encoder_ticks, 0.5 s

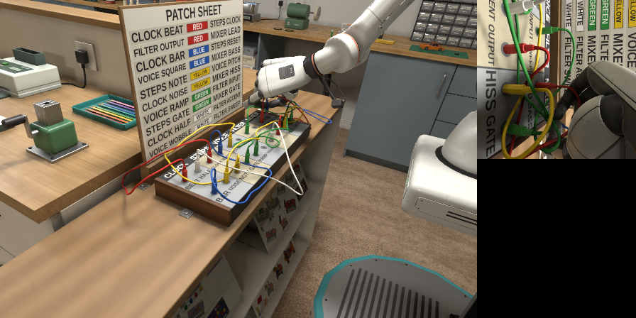R joints -3 8 139 17 -26 -58, 610 -20 66, 44 -52 -73, 77 64 1, 0, tips 24 53 155, 26 77 157, 9 64 89, -15 61 80, -31 60 72. Torso joints 459. Base. Camera 245 830 421, 40 -76 -51, -87 -50 6
2017,2137,3632,2244,1756,1389,0,24,53,155,26,77,157,9,64,89,-15,61,80,-31,60,72,459,0,0,2048

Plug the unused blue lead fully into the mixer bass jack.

2008,2138,3639,2262,1748,1382,0,25,62,151,28,68,152,10,64,89,-15,61,79,-31,60,72,459,0,0,2048
